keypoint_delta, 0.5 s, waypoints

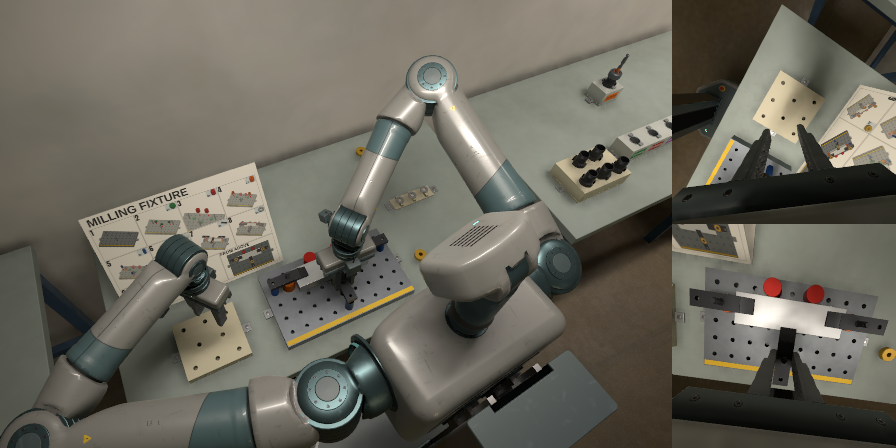R 58 1039 509, 1 100 0, 89 -1 45, 28. L -247 978 393, 0 100 0, -91 0 40, 48. Base. Camera 1136, 3 83 55, 100 -4 0

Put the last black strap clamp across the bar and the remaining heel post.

R500515500509499505490499496 L500500500 B500500500
